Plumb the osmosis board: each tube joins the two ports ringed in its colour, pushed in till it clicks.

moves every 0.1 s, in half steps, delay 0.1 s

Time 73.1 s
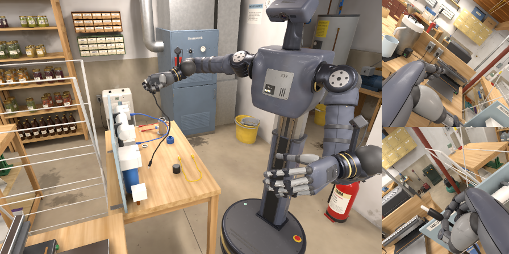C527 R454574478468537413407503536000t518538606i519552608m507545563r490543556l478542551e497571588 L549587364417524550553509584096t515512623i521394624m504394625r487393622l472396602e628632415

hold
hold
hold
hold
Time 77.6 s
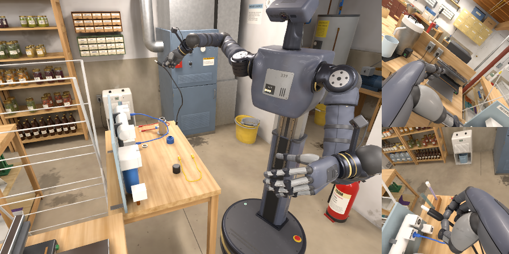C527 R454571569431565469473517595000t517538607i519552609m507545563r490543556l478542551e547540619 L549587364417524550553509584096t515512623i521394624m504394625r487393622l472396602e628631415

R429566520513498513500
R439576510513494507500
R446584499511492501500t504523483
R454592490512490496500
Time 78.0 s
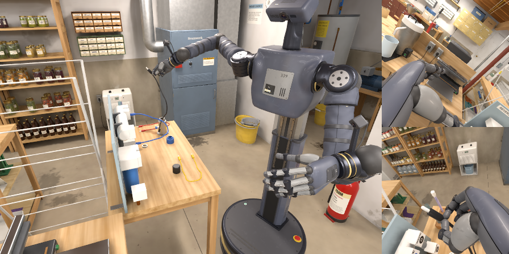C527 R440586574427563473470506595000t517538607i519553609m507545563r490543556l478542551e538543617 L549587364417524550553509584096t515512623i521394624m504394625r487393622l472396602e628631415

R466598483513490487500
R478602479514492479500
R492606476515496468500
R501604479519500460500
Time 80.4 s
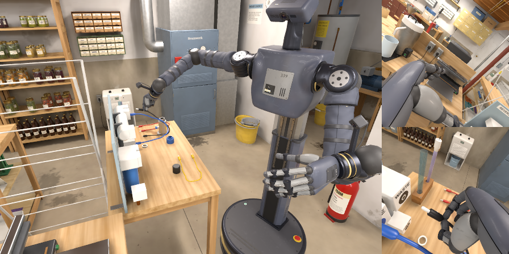C527 R428633565472596490465500594000t517537607i519553610m507545563r490543555l478542551e505562598 L549587364417524550553509584096t515512623i521394624m504394625r487393622l472396602e628631415

R478494494511506471500
R477492493511506469500
R477492493511508469500
R477492493510506474500
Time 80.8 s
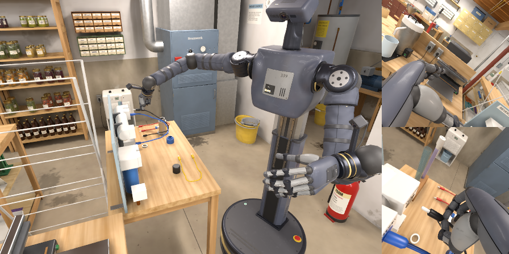C527 R424631564493600497469500595000t517537607i519553610m507545563r490543555l478542551e497568588 L549587364417524550553509584096t515512623i521394624m504394625r487393622l472396602e628631415

R479496493508504481500
R482498494
R485498494
R489498496
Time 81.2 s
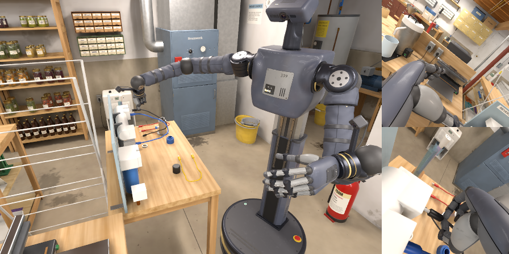C527 R420631563505600502472500596000t517537607i519553610m507545563r490543555l478542551e492571581 L549587364417524550553509584096t515512623i521394624m504394625r487393622l472396602e628631415

R493498498500500500500
Rt502514492i503486490
R496500498t503516490i504484488
Rt503518488i504483486
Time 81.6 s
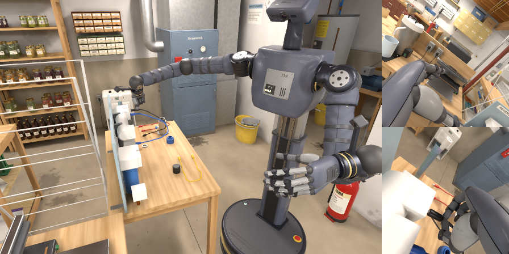C527 R419630563505600502472500596000t517537607i519553610m507545563r490543555l478542551e492571580 L550587364417524550553509584096t515512623i521394624m504394625r487393622l472396602e628631415

Rt503520487i504481484
Rt503522485i505479482
Rt504524483i506478480
hold
R496500498497500510500
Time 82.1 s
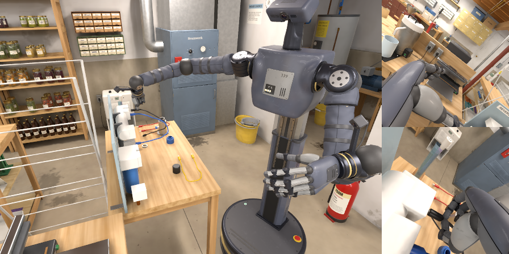C527 R419630563505600502472500596000t517538607i519553610m507545563r490543555l478542551e492571580 L550587364417524550553509584096t515512623i521394624m504394625r487393622l472396602e628631415

R498500497494498518500
R497500500491496527500
R497500500489496531500
R498500497487496533500
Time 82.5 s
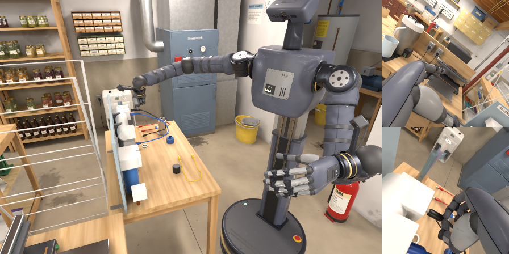C527 R418631563490599498470499595000t517538607i519553610m507545563r490543555l478542551e496569587 L550587364417524550553509584096t515512623i521394624m504394625r487393622l472396602e628631415

R498500497489496534500
R495498497487496533500
R493498495488496530500
R485498491492498519500
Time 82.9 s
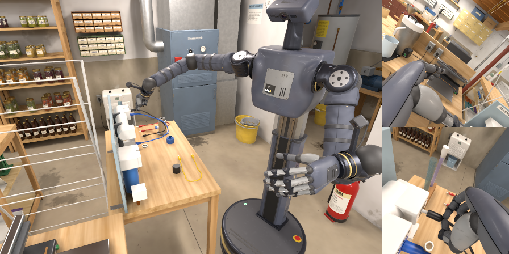C527 R418631562468594490468499595000t517538607i519553610m507545563r490543555l478542551e501565594 L550586364417524550553509584096t515512623i521394624m504394625r487393622l472396602e628631415

R476498486496498508500
R470498481
R467496477
R464496477
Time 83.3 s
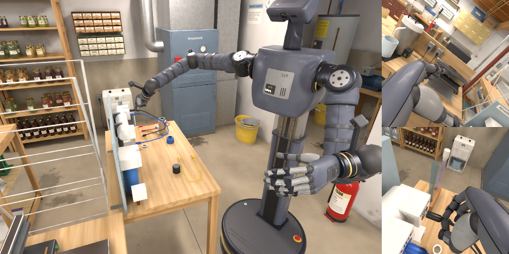C527 R416631562463592488468499595000t517538607i519553610m507545563r490543555l478542551e500567593 L550586365417523550553510584096t515512623i521394624m504394625r487393622l472396602e628631415

R466502479 L492504496
R470500478
R473502478
R482502484 L489506493
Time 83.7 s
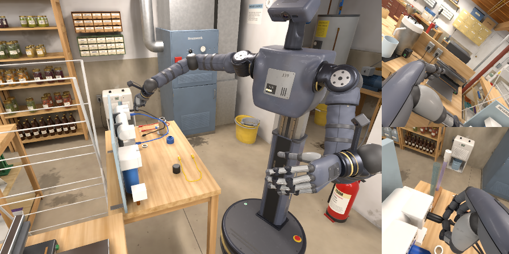C527 R415630562463592488468499595000t515538607i519553610m507545563r490543555l478542551e499567592 L551586365417523550553510584096t515512623i521394624m504394625r487393622l472396602e628631415

R494502489
R502502493
R509502495 L493504495
R509502495 L496502498
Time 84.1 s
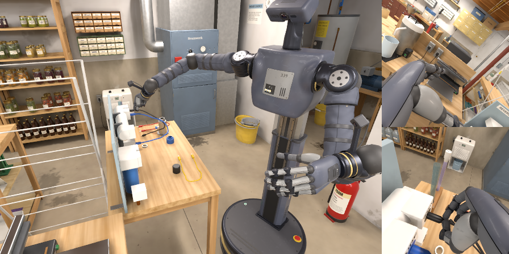C527 R415631562462591487467499595000t515538607i519553610m507545563r490543555l478542551e501566594 L550587364416524550553509584096t515512623i521394624m504394625r487393622l472396602e629631415

R508500497
R508498497 L500498500
R507498499
hold
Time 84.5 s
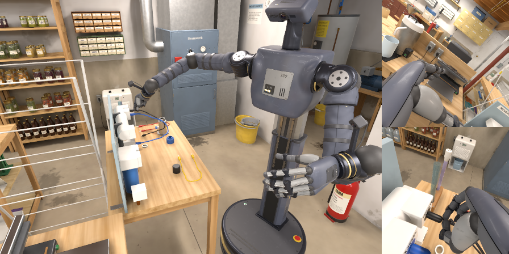C527 R415631561462592487467500594000t515538607i519553610m507545563r490543555l478542551e501565594 L549587364416524550553509584096t515512623i521394624m504394625r487393622l472396602e628631415

L503500500
R509498498
L504500499
R508498497
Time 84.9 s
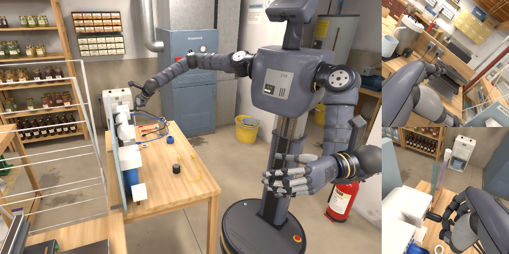C527 R415631562462592487467500594000t515538607i519553610m507545563r490543555l478542551e501565594 L549587364417524550553509584096t515512623i521394624m504394625r487393622l472396602e628631415

hold
R506498495 L507500499
hold
R506498498
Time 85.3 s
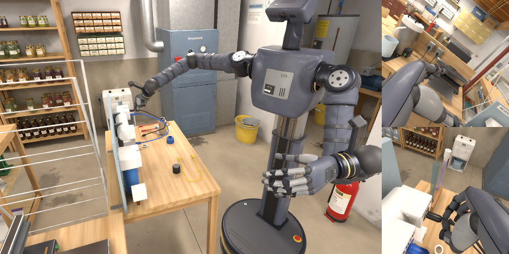C527 R416631562462592487467500595000t515538607i519553609m507545563r490543555l478542551e501566594 L549587364417524550553509584096t515512623i521394624m504394625r487393622l472396602e628632415

hold
Li499500500m500507500r500502500
L502498499i497500500m500533494r500520501l501508504
Li495500500m501555473r501551487l503537506
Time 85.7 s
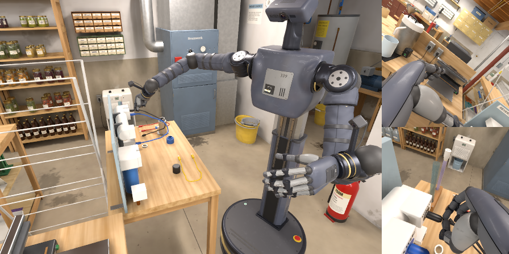C527 R416631562462592487467500595000t515538607i519553610m507545563r490543555l478542551e501566594 L549587364417524550553509584096t515512623i520394624m504406625r487399622l472397603e628631415

Li495500500m502550457r502562457l507561486
Lm502527461r502541448l506553460
Lr502515463l505526456
Lm501503492r501501487
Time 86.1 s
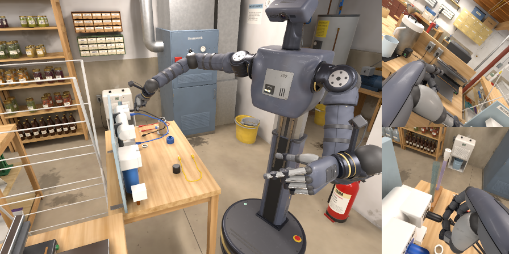C527 R416631562462592487467500595000t515538607i519553610m507545563r490543555l478542551e501566594 L549587364417524550553509584072t515512623i515395624m506456580r490460572l479462571e628631415

Lm500501495
Lm500500496r500500498
Ll500500498
Lr500500498
Lr500500498l500500498
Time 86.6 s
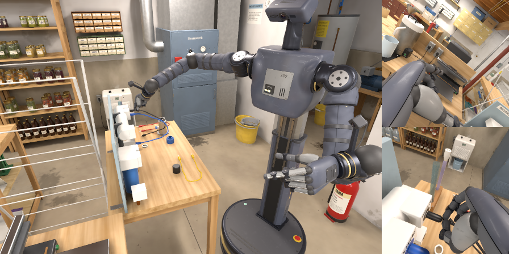C527 R416631562462592487467500595000t515538607i519553610m507545563r490543555l478542551e501566594 L549587364417524550553509584072t515512623i515395624m506456574r490460568l479462561e628631415

hold
Ll500500499
Lr500499499l500499499
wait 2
Rt505521485i505479482r500500501l501499500
Rt504513491i503488489m500500502r500499502l501498502
Rt502499497i500503496m499499507r500498506l501498505
Rt502492500i499510498m499500508r500498509
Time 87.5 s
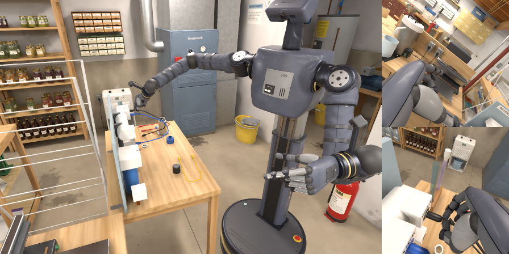C527 R416631561462592487467500594000t517538606i519554609m507544566r490542558l478540553e501566594 L549587364417524550553509584072t515512623i515395624m506456574r490460566l479461560e628631415

Rt501491501i499510499m500499508l500499504
R503498500498500501500i499508501
Rt500498500i499503500m500499503r500500502l500500502
hold
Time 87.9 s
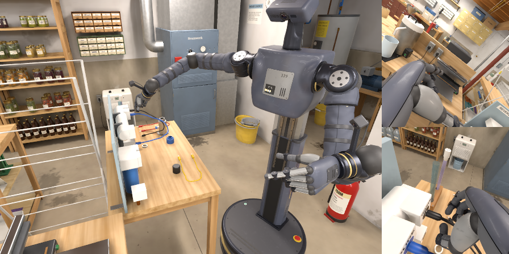C527 R416631561462591486467500594009t518530607i518564608m506543573r490541565l478540557e501565595 L549586364417524550553509584072t515512623i515395624m506456574r490460566l479461560e628631415

Ri500499500l500500502
hold
R503496500
R504490502l501500501
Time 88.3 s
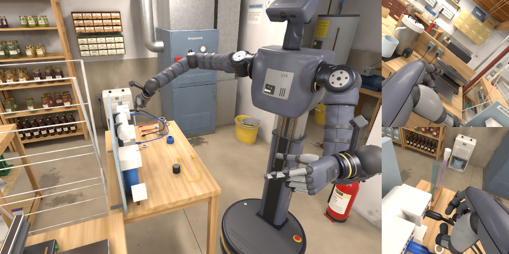C527 R416631561462591486467500594008t518530606i518564608m506543574r490541566l478540559e502565595 L549587364417524550553509584072t515512623i515395624m506456574r490460566l479461560e628631415

R508480501
R514468499500498500500
R527460486499494498500
R545458467499488496500
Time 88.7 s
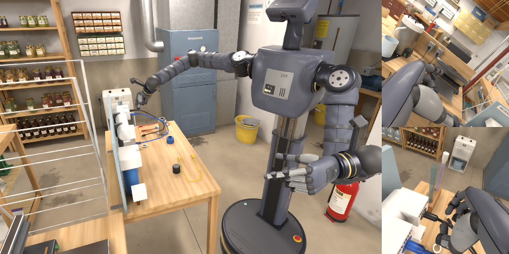C527 R420624560462592485465501594008t518530606i518564608m506543574r490541566l479540560e504562597 L549587364417524550553509584072t515512623i515395624m506456574r490460566l479461560e628631415

R558464442499480493500
R566476418497470490500
R569490400497462487500
R570500392497458487500
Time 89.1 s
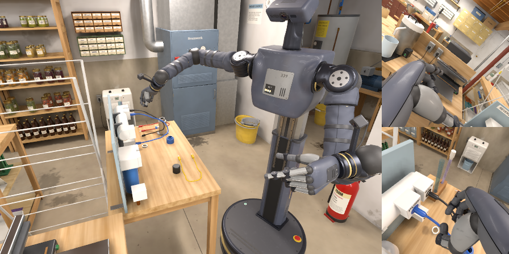C527 R434619543473593477446505584008t518530606i518564608m506543574r490541566l479540560e505560599 L549586364417524550553509584072t515512623i515395624m506456574r490460566l479461560e628631415

R568506389497456487500
R568510389496454488500
R571510389497454490500
R572510391497454490500e471520467
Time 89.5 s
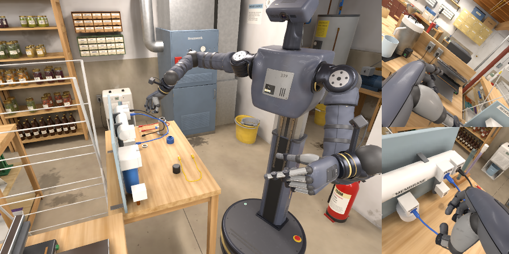C527 R450621519490595469422512562008t518530606i518564608m506543574r490541566l479540560e501565594 L549587364417524550553509584072t515512623i515395624m506456574r490460566l479461560e628631415

R573510392497452490500e472518464
R576508392497450492500e471524457 L500500500
R580510394498450494500e470530452
R581508396498450494500e468528443
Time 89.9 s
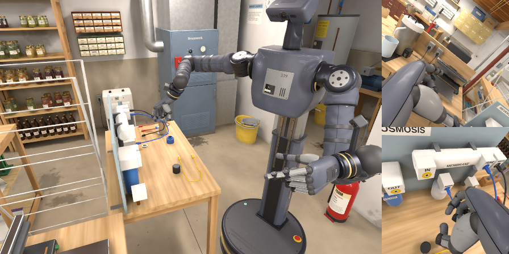C527 R467623495508594467406518529008t518530606i518564608m506543574r490541566l479540560e494570584 L549587364417524550553509584072t515512623i515395624m506456574r490460566l479461560e628631415

R582506398498448497500
R584506396499448498500
R586506399500446500500
R588504401500446503500
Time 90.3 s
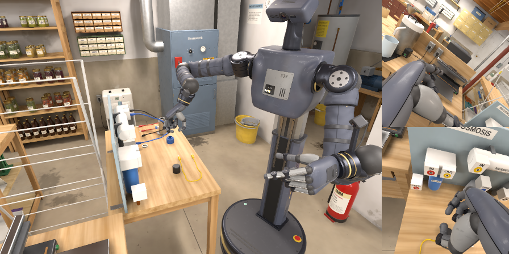C527 R486624472521594473402519490008t518530606i518564608m506543574r490541566l479540560e487577568 L549587364417524550553509584072t515512623i515395624m506456574r490460566l479461560e628632415

R590504401499446506500e480524406
R592504400499444508500
R590502404500444513500
R589502410500446516500
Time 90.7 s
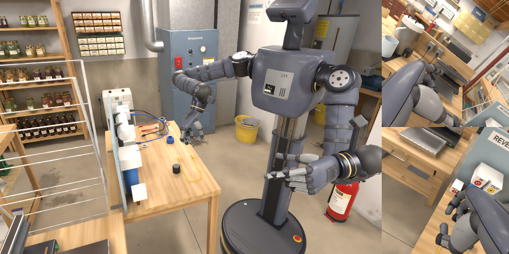C527 R505625451524596484414513451008t518530606i518564608m506543574r490541566l479540560e484583546 L549587364417524550553509584072t515512623i515395624m506456574r490460566l479461560e628631415

R582500420500452516500e503510404
R571498435500460516500e506502417
R558498447500466516500e509500430
R546500459500474513500e508498443
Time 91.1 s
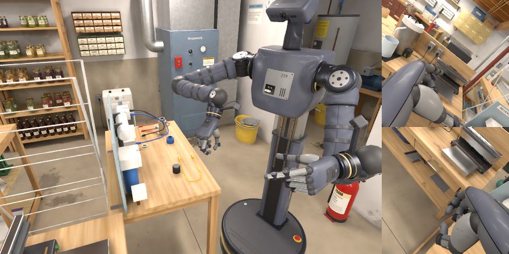C527 R521625436516598491433504426008t518530606i518564608m506543574r490541566l479540560e485584527 L549587364417524550553509584072t515512623i515395624m506456574r490460566l479461560e628631415

R534500469499480511500
R522498480499486508500
R514498489500492503500
hold
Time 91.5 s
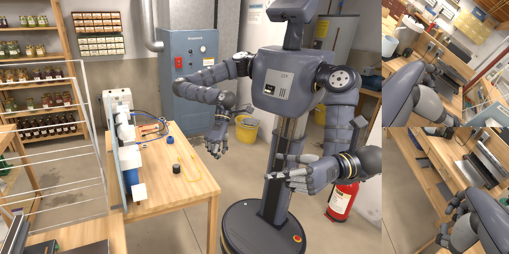C527 R526625431511599492442500419008t518530606i518564608m506543574r490541566l479540560e487584520 L549587364417524550553509584072t515512623i515395624m506456574r490460566l479461560e628632415

R500500500500500500500
hold
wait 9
B500500503
B500500509
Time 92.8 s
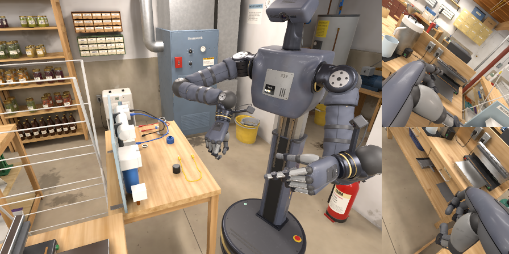C527 R526625431511599492442500419008t518530606i518564608m506543574r490541566l479540560e487584520 L549587364417524550553509584072t515512623i515395624m506456574r490460566l479461560e629632415

B500500518
B500500528
R503500498 L503500498 B500500536
B500500544
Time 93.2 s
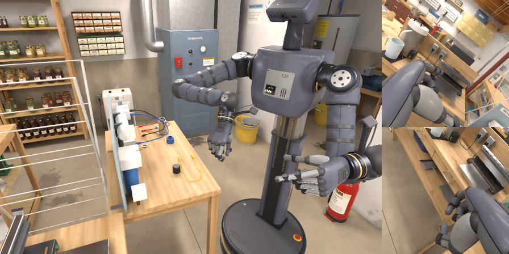C527 R531625426512599493447500415008t518530606i518564608m506543574r490541566l479540560e486584510 L559587361414524544548509588072t515512623i515395624m506456574r490460566l479461560e636632417

L504500499 B500500551
B500500557
R503500500 B500500563
B500500568
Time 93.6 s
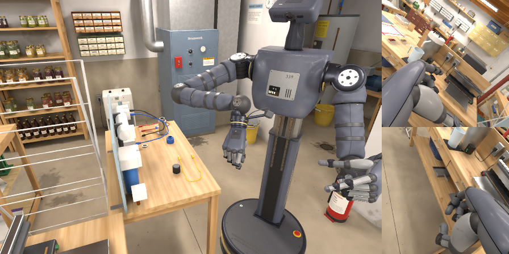C527 R546625413513599495461500408008t518530606i518564608m506543574r490541566l479540560e488584488 L584587353408524530533509594072t515512623i515395624m506456574r490460566l479461560e651632422

B500500573
L503500500 B500500576
B500500579
B500500581
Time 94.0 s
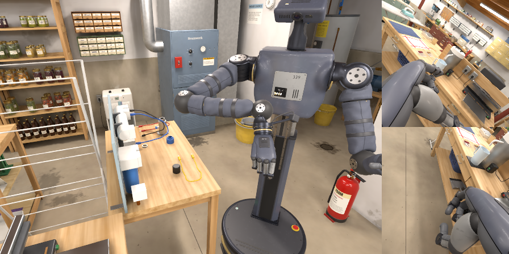C527 R569625401513599498483501401008t518530606i518564608m506543574r490541566l479540560e496584460 L619587351403524509511509599072t515512623i515395624m506456574r490460566l479461560e671632433

B500500583
B500500583
B500500581
B500500579
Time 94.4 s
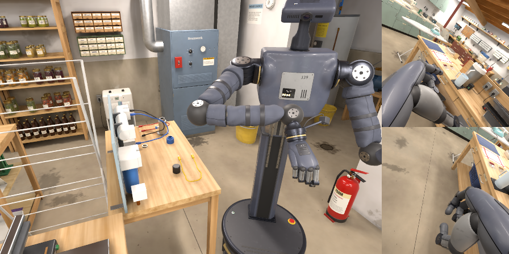C527 R598625393513599502508501400008t518530606i518564608m506543574r490541566l479540560e512584432 L659587357404524484486509599072t515512623i515395624m506456574r490460566l479461560e688632449

B500500576
B500500572
B500500568
B500500563
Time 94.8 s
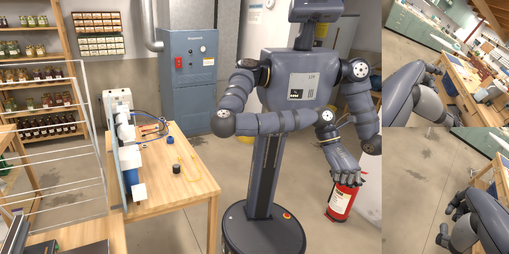C527 R624625393513599505530501405008t518530606i518564608m506543574r490541566l479540560e532584412 L692587371410524463464509593072t515512623i515395624m506456574r490460566l479461560e699632467

B500500556
L497500500 B500500549
B500500542
B500500534
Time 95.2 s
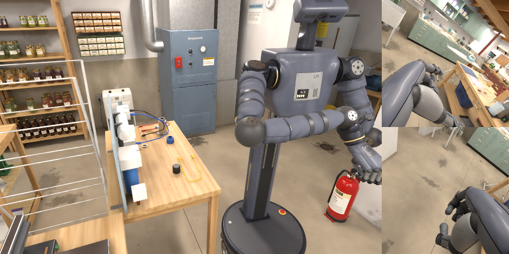C527 R644625396512599507545500411008t518530606i518564608m506543574r490541566l479540560e548584400 L714587386417524449449509586072t515512623i515395624m506456574r490460566l479461560e705632481

L497498500 B500500526
B500500518
R496500498 L498500497 B500500509
L498500497 B499500502
